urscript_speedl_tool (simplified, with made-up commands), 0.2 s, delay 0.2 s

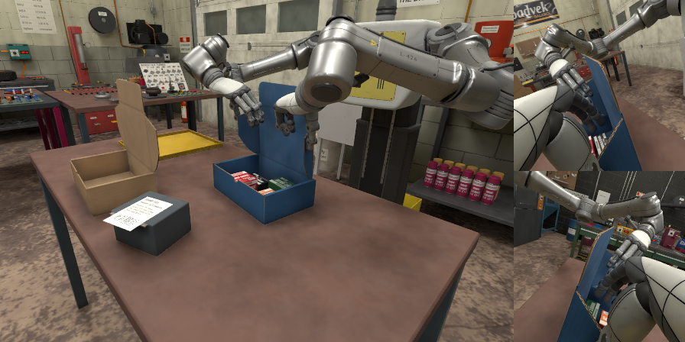R -15 188 847, 42 91 0, 56 -26 -78, 66, tips 11 4 133, 25 86 135, 7 86 135, -11 87 131. L 102 187 680, 14 91 39, 56 26 -79, 64, tips 11 -5 133, 26 -86 135, 7 -86 136, -11 -44 71. Base. Camera 383, 0 38 93, 100 -1 0

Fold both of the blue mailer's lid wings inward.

right: speedl(in_tool([0.000, 0.000, 0.000, 0.00, 0.00, 0.00]), a=5)
right: rq_move(116)
right: set_thumb([0.002, 0.014, -0.002])
right: set_index([0.000, 0.000, 0.000])
right: set_middle([0.000, 0.000, 0.000])
right: set_ring([0.000, 0.000, 0.000])
left: speedl(in_tool([0.000, 0.000, 0.000, 0.00, 0.00, 0.00]), a=5)
left: rq_move(119)
left: set_thumb([0.002, -0.014, -0.002])
left: set_index([0.000, 0.000, 0.000])
left: set_middle([0.000, 0.000, 0.000])
left: set_ring([0.000, 0.000, 0.000])
set_base([0.000, 0.000, 0.00])
